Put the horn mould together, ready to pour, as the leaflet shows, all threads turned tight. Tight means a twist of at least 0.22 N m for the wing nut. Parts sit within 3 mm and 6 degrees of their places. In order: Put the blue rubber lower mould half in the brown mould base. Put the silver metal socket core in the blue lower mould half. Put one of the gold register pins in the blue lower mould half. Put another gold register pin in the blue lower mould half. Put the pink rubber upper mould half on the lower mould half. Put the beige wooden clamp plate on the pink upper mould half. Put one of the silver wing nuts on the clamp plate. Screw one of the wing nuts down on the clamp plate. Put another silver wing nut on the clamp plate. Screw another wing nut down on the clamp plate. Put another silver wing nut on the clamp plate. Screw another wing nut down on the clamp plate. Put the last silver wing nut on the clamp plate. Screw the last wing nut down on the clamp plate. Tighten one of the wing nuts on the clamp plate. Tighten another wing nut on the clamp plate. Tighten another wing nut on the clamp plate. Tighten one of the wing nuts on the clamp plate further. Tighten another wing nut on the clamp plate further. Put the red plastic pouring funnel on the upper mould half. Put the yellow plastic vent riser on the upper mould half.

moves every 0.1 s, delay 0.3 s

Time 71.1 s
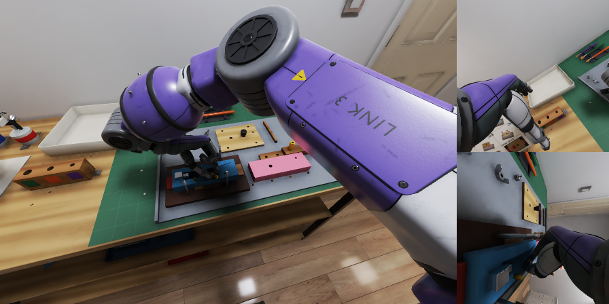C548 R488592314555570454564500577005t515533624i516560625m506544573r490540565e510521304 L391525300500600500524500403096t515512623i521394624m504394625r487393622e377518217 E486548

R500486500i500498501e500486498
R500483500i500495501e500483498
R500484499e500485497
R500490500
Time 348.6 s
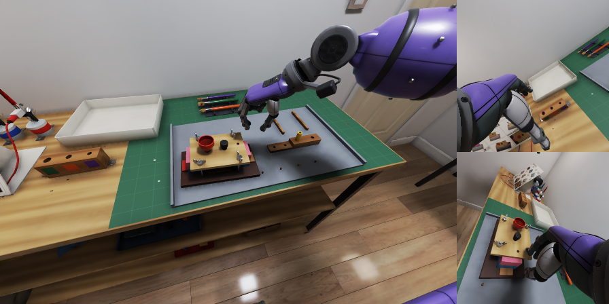C548 R521571339496600503404495528026t515526624i524567625m507567625r490540566e605523288 L391523300500600500524500403096t515512623i521394624m504394625r487393622e377518218 E486548

R549507516500500500500t499496501
R548509515499500501500
R534515511i500501500m500501500
R517520506
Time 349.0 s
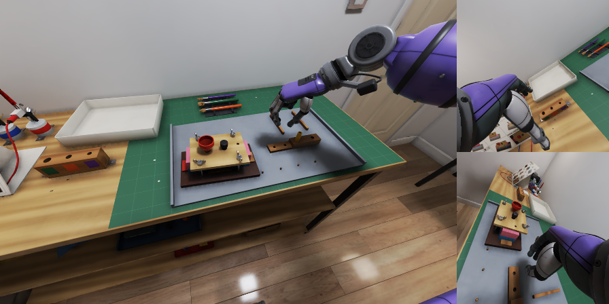C548 R540574345494600503404494528018t516531623i523564625m506565624r490540565e612526281 L391524300500600500524500403096t515512623i521394624m504394625r487393622e377518218 E486548

R506514503
hold
hold
hold
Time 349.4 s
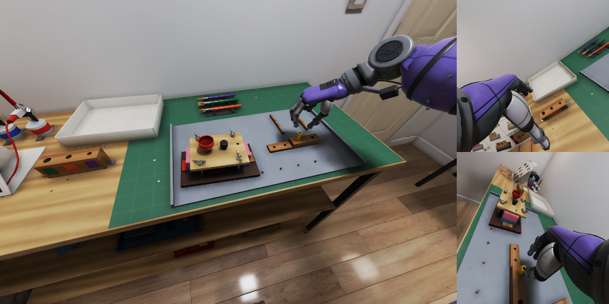C548 R558579351493600502404493528025t515527624i524567626m506566625r490540566e613529279 L391523300500600500524500403096t515512623i521394624m504394625r487393622e377518218 E486548

R499507499
R499515499
R500517500
R500515500e499500502
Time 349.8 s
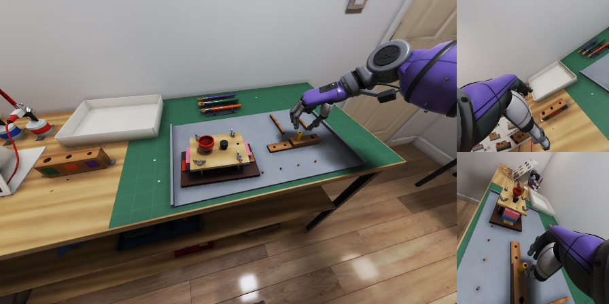C548 R559581351493600502404493528025t515527624i524567625m506567625r490540566e613529279 L391523300500600500524500403096t515512623i521394624m504394625r487393622e377518218 E486548

R500510500
hold
hold
hold
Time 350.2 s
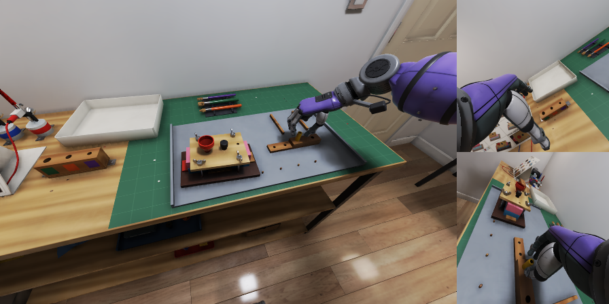C548 R558588351493600502404493528025t515527624i524567625m506567625r490540566e613530279 L391524300500600500524500403096t515512623i521394624m504394625r487393622e377518218 E486548

Rt500506500i500495500m500495500
hold
Ri500494500m500495500
Rt500505500i500494500m500495500
Rt500504500i500494500m500495500
Rt500505500i500494500m500495500
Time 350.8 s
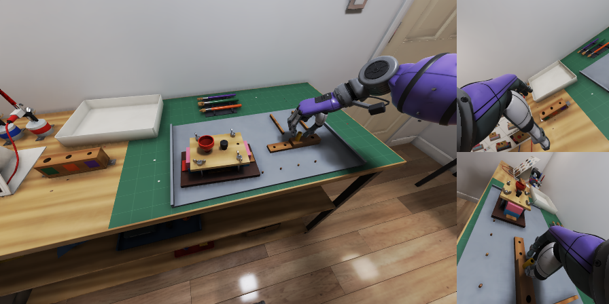C548 R558589351493600502404493528018t515531625i524563626m506563625r490540566e613530279 L391523300500600500524500403096t515512623i521394624m504394625r487393622e377518218 E486548

Rt500503500i500494500m500495500
Rt500503499i499498499m500499499
Rt501509497i499496498m500497498r500500498
Rt502515495i498495497m500495497r500500497
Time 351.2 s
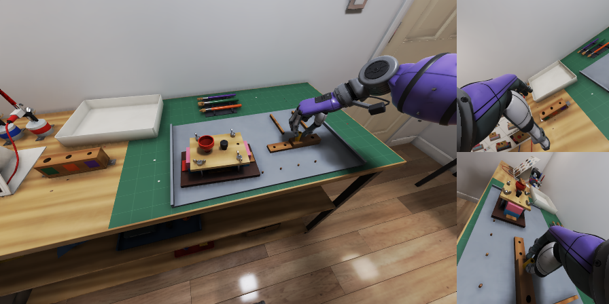C548 R558589351493600502404493528008t515535625i524557626m506558626r490540566e613530279 L391523300500600500524500403096t515512623i521394624m504394625r487393622e377518218 E486548

Rt502516494i498493497m500494497
Rt502515495i498492497m499493497r500500497
Rr500500497
Rt501513496
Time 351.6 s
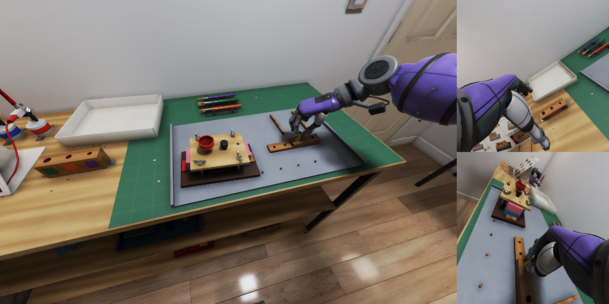C548 R558589351493600502404493528006t515536625i524556626m506557625r490540565e613530279 L391523300500600500524500403096t515512623i521394624m504394625r487393622e377518218 E486548

Rm500493497r500500497
R500497500
R500492500t502514495r500501497
R500488500
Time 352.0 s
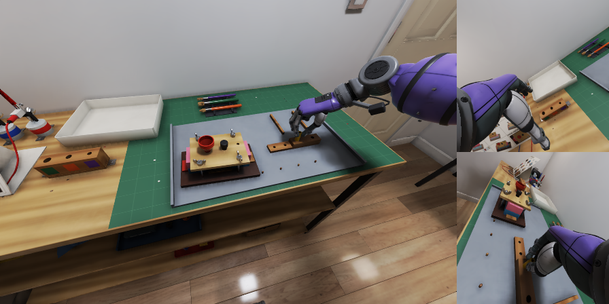C548 R558589351493600502404493528005t515537624i524556625m505557625r490541561e613530279 L391523300500600500524500403096t515512623i521394624m504394625r487393622e377518218 E486548

R499486500
R499485500r500501498
R500484500
R497483498
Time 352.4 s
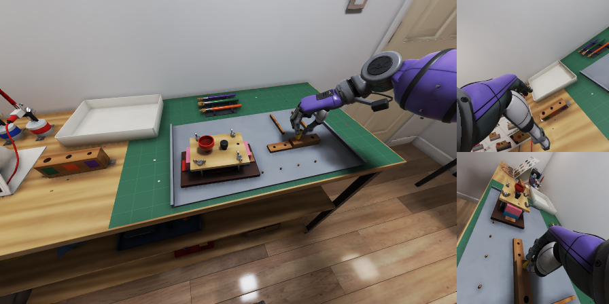C548 R558586351493600502404493528005t515537624i524556625m506557625r490541558e613529279 L391523300500600500524500403096t515512623i521394624m504394625r487393622e377518218 E486548

R490482496
R477483493
R462487488
R453490484e495493508
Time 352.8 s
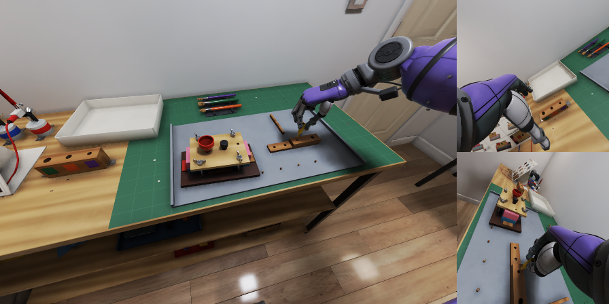C548 R558580351493600502404493528005t515537624i524556625m506557625r490542556e613528278 L391523300500600500524500403096t515512623i521394624m504394625r487393622e377518218 E486548

R449490483e493491511
R450490483e489492514
R451490483e487492515
R451490483
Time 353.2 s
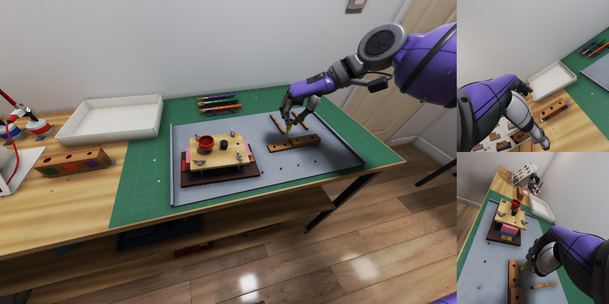C548 R546573347494600502404493528005t515537624i524556625m506557625r490542556e612526280 L391523300500600500524500403096t515512623i521394624m504394625r487393622e377518218 E486548

R450491483500499500500
R457494486
R469501490
R483504494500500501500
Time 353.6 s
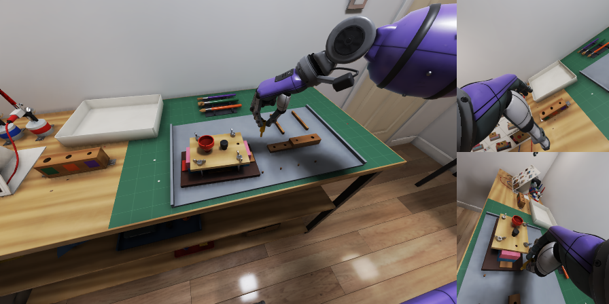C548 R524569339494600502404494528005t515537624i524556625m506557625r490542556e606522287 L391523300500600500524500403096t515512623i521394624m504394625r487393622e377518218 E486548

R494503497
hold
hold
hold
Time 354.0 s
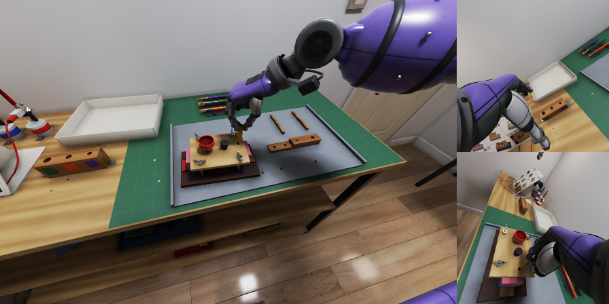C548 R507568333494600502404494527005t515537624i524556625m506557625r490542556e599520294 L391523300500600500524500403096t515512623i521394624m504394625r487393622e377518218 E486548

R500502501e499497500
R500505501500500499500
R500505500
R500504500
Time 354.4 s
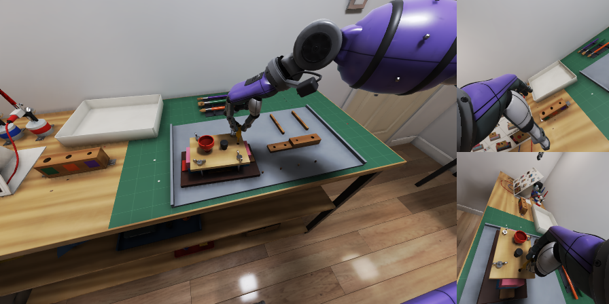C548 R507568333494600502404493527005t515537624i524556625m506557625r490542556e599520294 L391523300500600500524500403096t515512623i521394624m504394625r487393622e377518218 E486548

R500505500
R500506500
R500504500
hold
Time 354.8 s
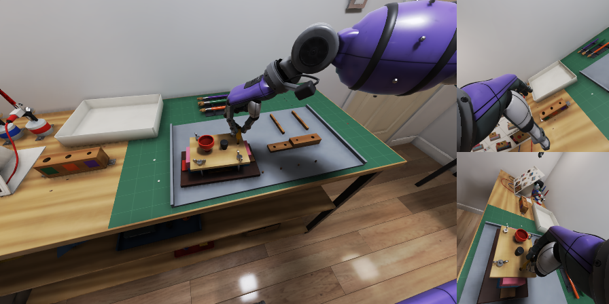C548 R507570333495600502404494527005t515537624i524556625m506557625r490542556e599520294 L391523300500600500524500403096t515512623i521394624m504394625r487393622e377518218 E486548

hold
R500501499
R500503499501500501500
R500504499
R500503500
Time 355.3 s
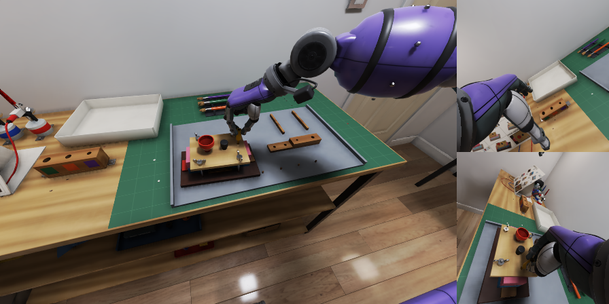C548 R507571333494600502404494527005t515537624i524556625m506557625r490542556e599520294 L391523300500600500524500403096t515512623i521394624m504394625r487393622e377518218 E486548

R500503500
R500504500
R500504500t501514496r500501500
R500503500
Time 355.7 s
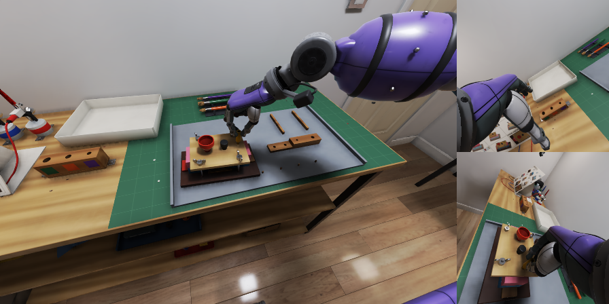C548 R507573333494600503404493527005t515537624i524556625m506557625r490542556e599521294 L391523300500600500524500403096t515512623i521394624m504394625r487393622e377518218 E486548

hold
hold
hold
R500501501
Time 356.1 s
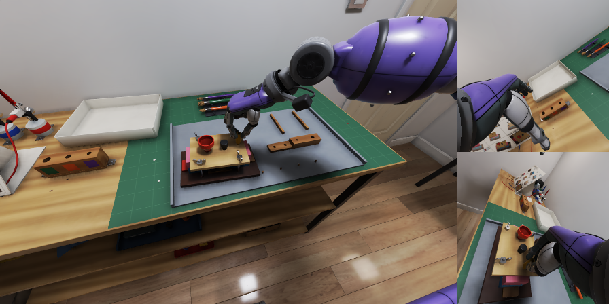C548 R507574333494600503404493527005t514537625i524556625m506557625r490543556e599521294 L391523300500600500524500403096t515512623i521394624m504394625r487393622e377518218 E486548

R500503501
R500505500
R500504500
R500502500
hold
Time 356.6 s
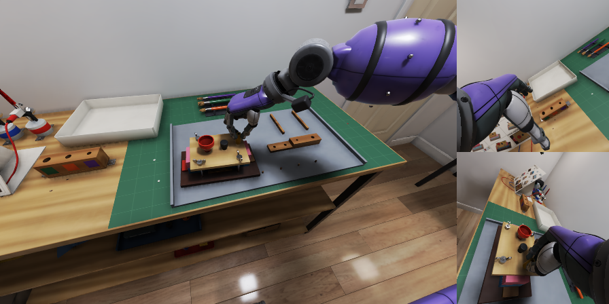C548 R507575333494600503404493527005t514537625i524556625m506557625r490543556e599522294 L391523300500600500524500403096t515512623i521394624m504394625r487393622e377518218 E486548

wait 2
Rt501511496i499495498m500495497
R500501500t500504499i500498499m500498499
Rt500499500i500501500m500501500
Rt500499500i500501500m500501500
Rt500498500i499502500m500502500
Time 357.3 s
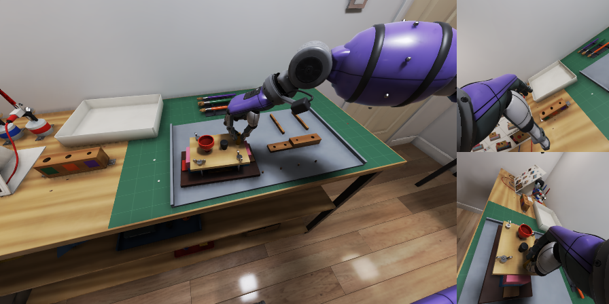C548 R507576333494600503404493527005t514537625i524556625m506557625r490543556e599522294 L391523300500600500524500403096t515512623i521394624m504394625r487393622e377518218 E486548

Rt500498500i500502500m500502500
Rt500494500i500506500m500506500r500499501
Rt501493500i500508500m500508500r500499505
Rm500506500r500497507
Rm500502500r500498507
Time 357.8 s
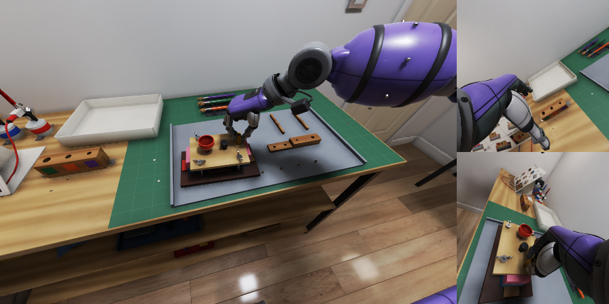C548 R507576333494600503404493527011t514534625i524559625m506560625r490543556e599522294 L391523300500600500524500403096t515512623i521394624m504394625r487393622e377518218 E486548

Rr500499505
hold
hold
Rr500500501
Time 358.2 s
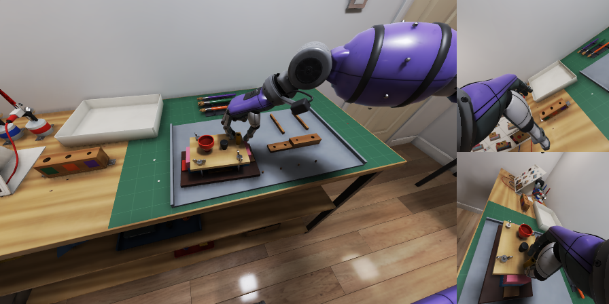C548 R507576333494600503404493527024t515527625i524566625m506566625r490540564e599522294 L391523300500600500524500403096t515512623i521394624m504394625r487393622e377518218 E486548

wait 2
R500493500
R501486500
R508484502
R518484504500500499500
R533485508499500498500e515498485
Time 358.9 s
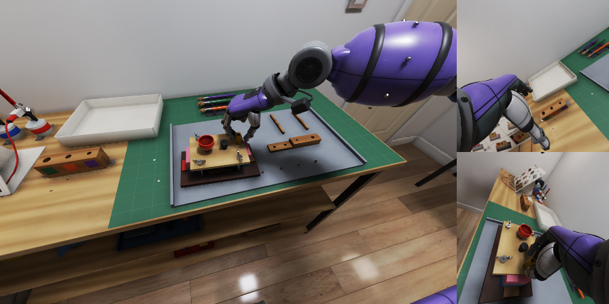C548 R507575333494600503404493527024t515527625i524566625m506566625r490540566e599522294 L391523300500600500524500403096t515512623i521394624m504394625r487393622e377518218 E486548

R544487512499500498500e518499481
R550488513499500498500e518501480
R550489512499500497500e515502482
R549488513499500497500
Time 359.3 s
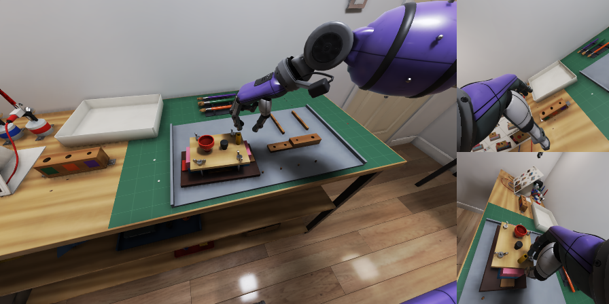C548 R515568335495600503404494527024t515527625i524566625m506566625r490540566e603521290 L391523300500600500524500403096t515512623i521394624m504394625r487393622e377518218 E486548

R547488513499500498500
R536491509499500498500
R525494506499500498500
R512497503
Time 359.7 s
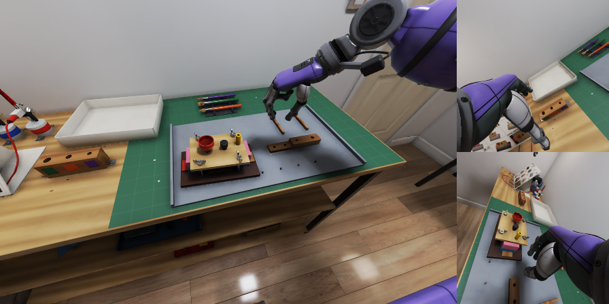C548 R537563341498600501404498527024t515527625i524566625m506566625r490540566e611522282 L391524300500600500524500403096t515512623i521394624m504394625r487393622e377518218 E486548

hold
hold
hold
hold
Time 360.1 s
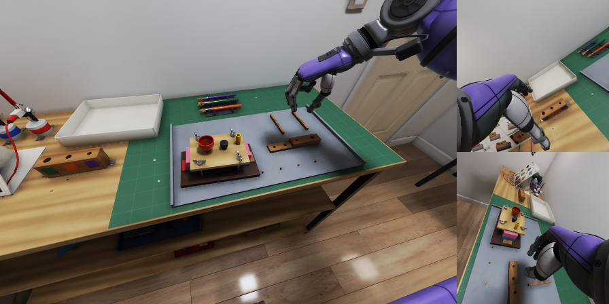C548 R549560344500600500404500527024t515527625i524566625m506566625r490540566e612523279 L391523300500600500524500403096t515512623i521394624m504394625r487393622e377518218 E486548

hold
hold
hold
hold
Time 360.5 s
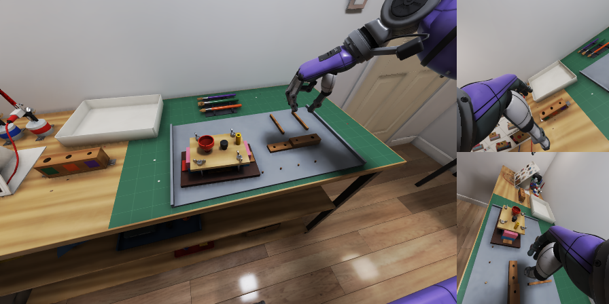C548 R549560344500600500404500527024t515527625i524566625m506566625r490540566e612522279 L391523300500600500524500403096t515512623i521394624m504394625r487393622e377518218 E486548

hold
hold
hold
hold
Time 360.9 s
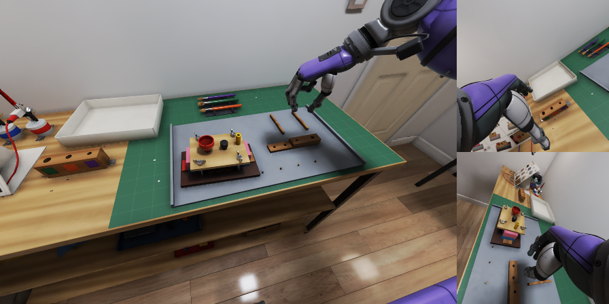C548 R549560344500600500404500527024t515527625i524566625m506566625r490540566e612522279 L391523300500600500524500403096t515512623i521394624m504394625r487393622e377518218 E486548

done
